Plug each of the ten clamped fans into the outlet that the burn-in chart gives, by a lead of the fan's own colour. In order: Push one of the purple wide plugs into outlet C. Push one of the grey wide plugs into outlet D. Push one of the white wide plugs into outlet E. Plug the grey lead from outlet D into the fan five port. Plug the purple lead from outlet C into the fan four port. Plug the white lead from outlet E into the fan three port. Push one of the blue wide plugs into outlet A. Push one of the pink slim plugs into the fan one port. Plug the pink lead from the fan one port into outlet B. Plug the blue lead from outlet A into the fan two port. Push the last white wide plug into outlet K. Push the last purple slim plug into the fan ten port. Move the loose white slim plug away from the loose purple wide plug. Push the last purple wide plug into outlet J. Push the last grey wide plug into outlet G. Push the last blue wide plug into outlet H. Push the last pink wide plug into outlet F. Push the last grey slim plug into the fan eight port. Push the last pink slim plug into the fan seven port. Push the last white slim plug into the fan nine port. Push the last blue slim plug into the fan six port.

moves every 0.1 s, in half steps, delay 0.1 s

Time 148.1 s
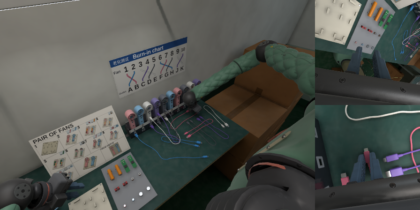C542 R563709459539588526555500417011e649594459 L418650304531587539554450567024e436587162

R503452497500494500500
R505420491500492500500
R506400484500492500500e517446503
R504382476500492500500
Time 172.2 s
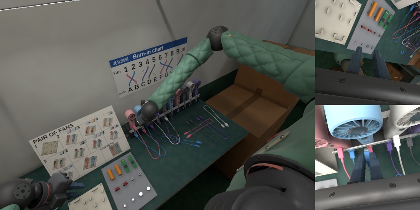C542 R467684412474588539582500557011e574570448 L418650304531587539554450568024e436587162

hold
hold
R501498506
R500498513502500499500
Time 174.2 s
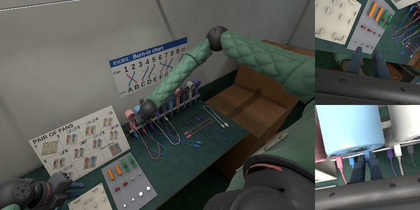C542 R465684416474588540582499557021e573569448 L418650304531587539554450567024e436587161

hold
R506488495
R511470486
R535462486500514500500
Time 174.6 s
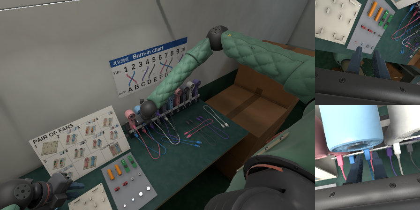C542 R466681415474588539582499557021e574567448 L418650304531587539554450567024e436587162

R569470493500536500500
R596484503500552500500
R603496510500562500500e525510513
R601504514500564500500e528522514
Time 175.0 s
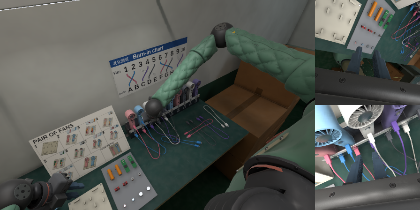C542 R483677415489588546597499525021e581566451 L418650304531587539554450567024e436587162

R601508514499564498500e533524516
R602510513499564498500
R601506514500566500500
R600510512500564500500
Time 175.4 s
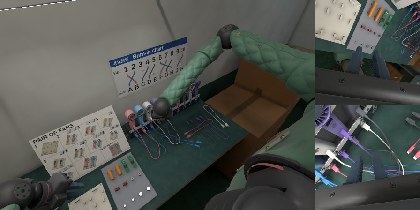C542 R504679417511588545598500478021e591571455 L418650304531587539554450567024e436587162

R602512513500566500500
R602512513500566500500
R599510510499564498500
R599510510499564498503e565524512
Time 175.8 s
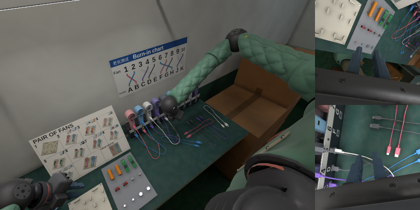C542 R526682420531589535576499435021e607578459 L418650304531587539554450567024e436587162

R596510509502562499500
R596512509502564499500
R594512508500564500500
R594512508500562500500
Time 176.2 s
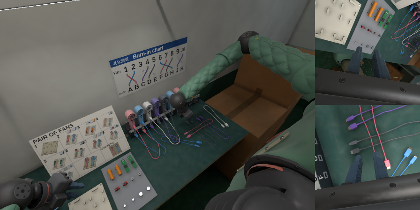C542 R546685422543588517537500407024e626582461 L418650304531587539554450567024e436588161

R594512508499562498500
R592512509500564500500e599516495
R590512510500564500500e603512490
R592514509500564500500e610510485
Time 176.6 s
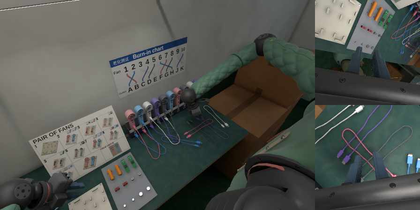C542 R565688423547588495490500401024e650586460 L418650304531587539554450567024e436587162

R591516507500564500500
R589514508500564500500
R587514509500562500500
R587514509500562500500
